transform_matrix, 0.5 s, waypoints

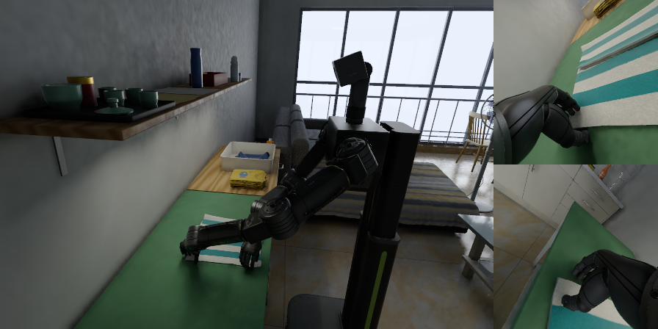R 380 233 795, 0 -3 -100, 26 97 -3, 37, tips 12 15 104, 17 64 105, 3 64 105, -11 64 102, -24 65 92. L 613 238 794, 6 -9 -99, -58 81 -10, 37, tips 13 -15 104, 18 -64 105, 3 -64 105, -10 -64 102, -23 -66 92. Base. Camera 288 1062 1500, 14 -93 -35, -99 -16 2
right matrix: -0.967 0.256 -0.003 0.380 0.256 0.966 -0.033 0.233 -0.005 -0.033 -0.999 0.795; gripper: 0.037; thumb: 0.012 0.015 0.104; index: 0.017 0.064 0.105; middle: 0.003 0.064 0.105; ring: -0.011 0.064 0.102; little: -0.024 0.065 0.092
left matrix: -0.814 -0.578 0.058 0.613 -0.581 0.809 -0.086 0.238 0.002 -0.104 -0.995 0.794; gripper: 0.037; thumb: 0.013 -0.015 0.104; index: 0.018 -0.064 0.105; middle: 0.003 -0.064 0.105; ring: -0.010 -0.064 0.102; little: -0.023 -0.066 0.092
base: 0.000 0.000 0.000

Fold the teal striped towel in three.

right matrix: -0.967 0.256 -0.003 0.380 0.256 0.966 -0.033 0.231 -0.005 -0.033 -0.999 0.794; gripper: 0.027; thumb: 0.012 0.020 0.104; index: 0.017 0.059 0.105; middle: 0.003 0.059 0.105; ring: -0.011 0.059 0.102; little: -0.024 0.059 0.092
left matrix: -0.814 -0.577 0.058 0.614 -0.580 0.810 -0.085 0.236 0.002 -0.103 -0.995 0.793; gripper: 0.018; thumb: 0.013 -0.020 0.105; index: 0.018 -0.058 0.105; middle: 0.003 -0.059 0.105; ring: -0.010 -0.059 0.102; little: -0.023 -0.061 0.092
